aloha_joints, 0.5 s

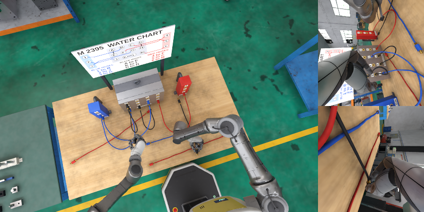R joints 96 15 -118 90 141 -90 151, 397 -62 29, -76 12 -64, -16 -99 0, 2, tips 17 39 134, 17 64 136, 7 49 68, -11 46 60. L joints 77 91 -108 136 -8 -40 44, 581 317 205, 67 38 -64, -50 87 -1, 14, tips 15 -29 134, 16 -72 135, 6 -46 80, -11 -44 71. Torso joints 734. Base. Camera 458 199 1350, 23 -8 -97, -29 -96 1
[1.340, 1.595, -1.879, 2.370, -0.136, -0.706, 0.773, 0.14, 0.015, -0.029, 0.134, 0.016, -0.072, 0.135, 0.006, -0.046, 0.080, -0.011, -0.044, 0.071, 1.677, 0.261, -2.054, 1.570, 2.460, -1.568, 2.643, 0.01, 0.017, 0.039, 0.134, 0.017, 0.064, 0.136, 0.007, 0.049, 0.068, -0.011, 0.046, 0.060, 0.734, 0.000, 0.000, 0.000]

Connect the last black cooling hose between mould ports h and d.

[1.352, 1.504, -1.874, 2.404, -0.087, -0.855, 0.781, 0.13, 0.016, -0.029, 0.134, 0.016, -0.072, 0.135, 0.006, -0.047, 0.080, -0.011, -0.044, 0.071, 1.698, 0.283, -2.080, 1.619, 2.381, -1.589, 2.580, 0.00, 0.022, 0.062, 0.125, 0.021, 0.041, 0.126, 0.007, 0.049, 0.068, -0.011, 0.046, 0.061, 0.734, 0.000, 0.000, 0.000]
